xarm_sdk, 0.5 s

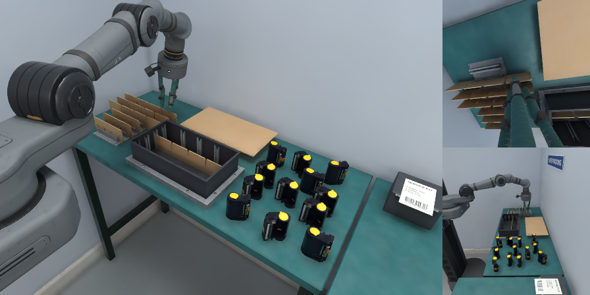R 703 249 90, 0 21 -98, 49 -85 -19, 28. Base. Camera -11 -466 613, 68 45 -58, 57 -82 4
arm.set_servo_cartesian([703.4, 249.3, 90.0, -169.2, -6.0, 28.7])
arm.set_gripper_position(188)
base.move(0.0, 0.0, 0.0)

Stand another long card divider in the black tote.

arm.set_servo_cartesian([705.0, 249.4, 72.8, -168.9, -6.5, 28.6])
base.move(0.0, 0.1, 0.0)
